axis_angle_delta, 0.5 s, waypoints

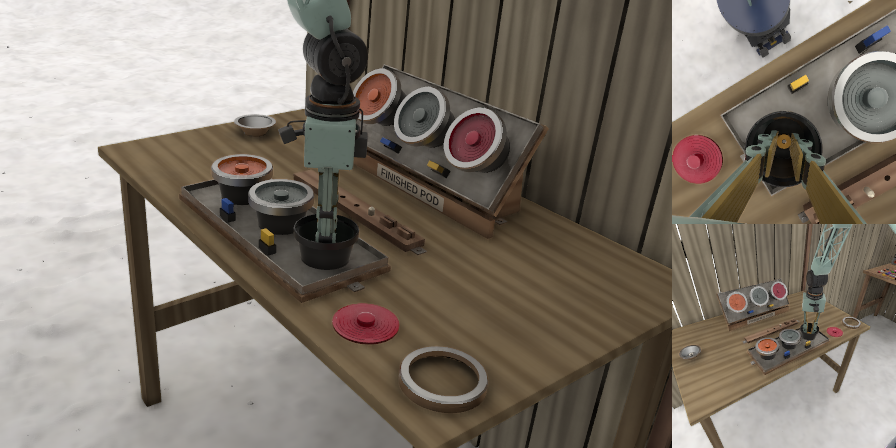R 787 -229 49, 0 0 -100, 62 78 0, 25. Base. Camera 106 -1147 679, 54 70 -46, 81 -59 5

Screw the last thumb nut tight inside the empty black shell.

position: 0.0 0.0 0.0; rotation: 0.00 0.00 -1.00 46.8; gripper: 1.7
base: 0.0 0.0 0.0
